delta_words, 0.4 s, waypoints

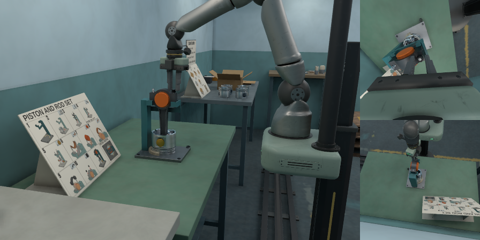R -23 199 1357, -1 100 0, 84 1 -54, 26. Camera 1269, 0 24 97, 100 -1 0

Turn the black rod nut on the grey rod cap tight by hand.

R right 0 ccw 53
